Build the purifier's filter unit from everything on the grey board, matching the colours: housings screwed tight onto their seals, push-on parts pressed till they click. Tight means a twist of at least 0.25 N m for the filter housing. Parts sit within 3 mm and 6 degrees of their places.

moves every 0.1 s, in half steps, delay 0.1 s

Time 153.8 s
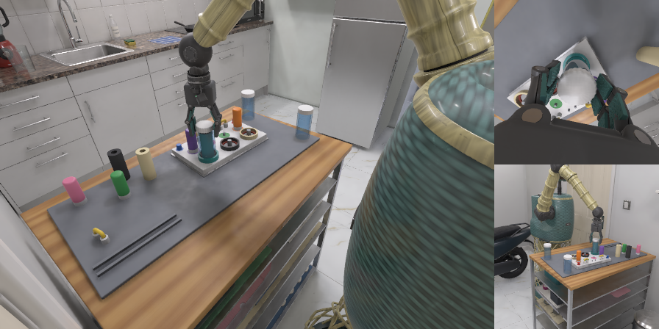C536 R464602431500600499400500508064e551462414

R499498497
R498486499500506500500
R498470499500512500500
R497452492500506500500
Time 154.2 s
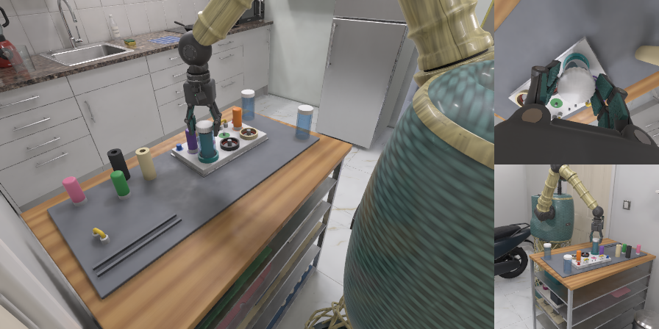C536 R464600431500600499401500511064e552462414

R489444481500496500500
R470452458500482500500e508490488
R451468433500470500500e488500489
R442486421500464500500e469510486
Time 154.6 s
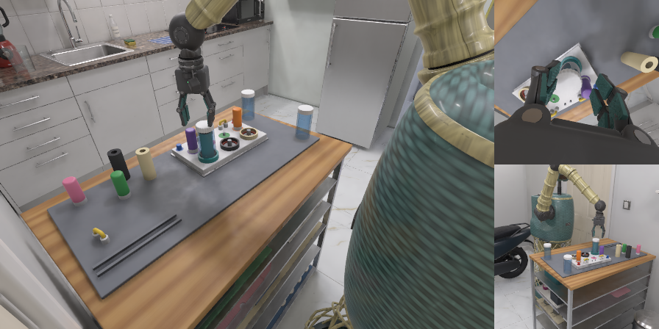C536 R459589425499600499400499503064e555459410

R439498417500462500470e458516485
R438506415500462500500e452520484
R439512413500462500500e449524485
R440518415499462502500e447528484
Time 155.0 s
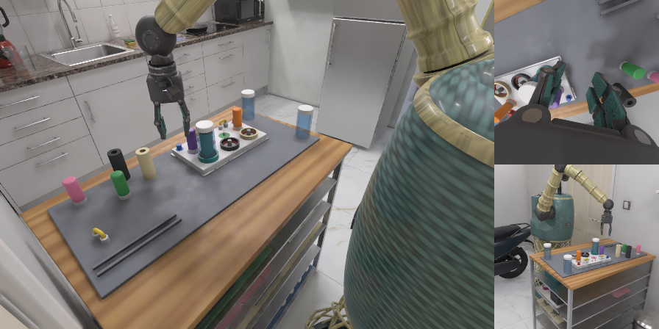C536 R446589407500600500403500475038e546462406

R440520415499462502500e446530484
R440522415500462500500e444534483
R440524415500462500500e442536482
R440528415499462502500e441540479
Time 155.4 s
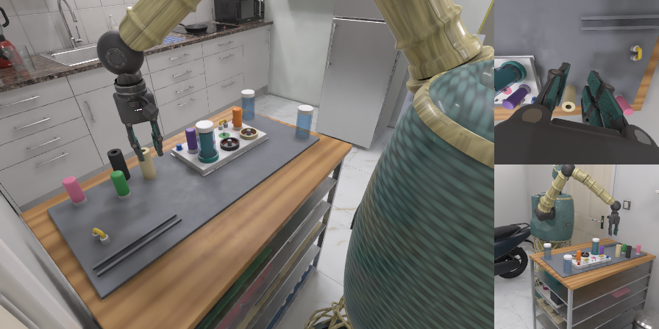C536 R433594388500600500415500448034e534468402

R440530415499462502500e440542476
R440534415499462502500e438548475
R441538418502462501500e438552473
R441542418500462500500
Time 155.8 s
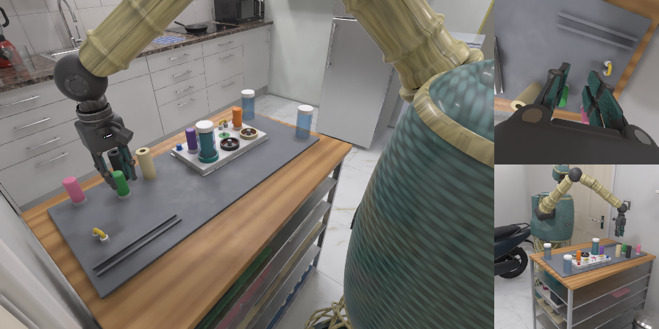C536 R419601370500600500433500426034e520478397

R445546423499464502500
R456550437499472502500
R466550451499478502500
R481542475
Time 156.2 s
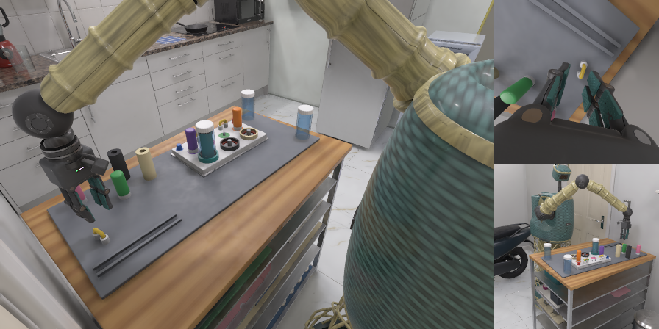C536 R408611354501600500453500412034e507491390

R495532493501496503500
R500516500
hold
hold
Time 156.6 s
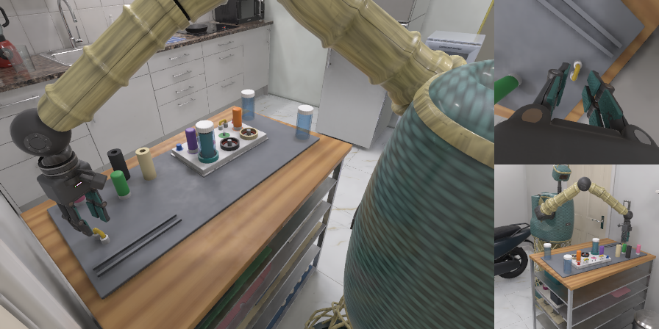C536 R407617352500600500456500410034e503495388

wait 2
R501506503500502500500
R503516504498504499500
R504528502498504499500
R502536501e487518503
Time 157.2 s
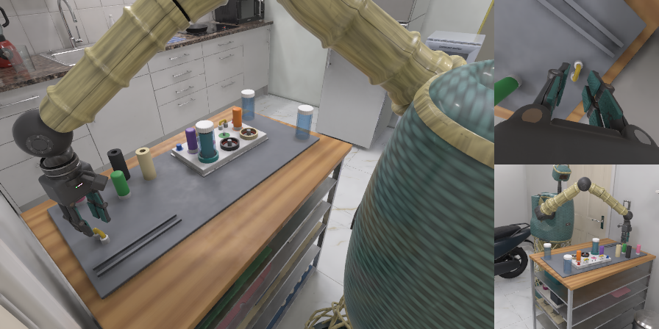C536 R407618353500600500455500411034e503496388

R500538500500502500500e487520503
R500536500e487520500
R500528500e492514498
R502518501e494510499
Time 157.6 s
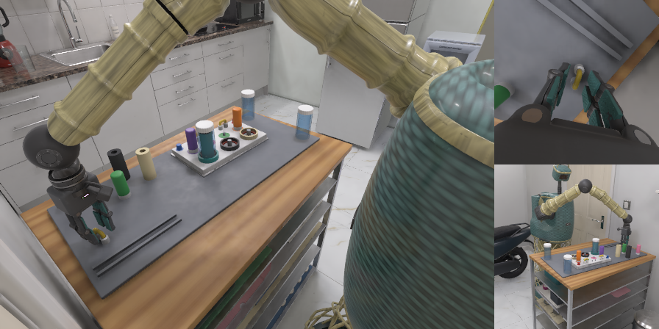C536 R407626353500600499454499411034e500500388

Re498504499
R501502498
hold
R500500500500500500466
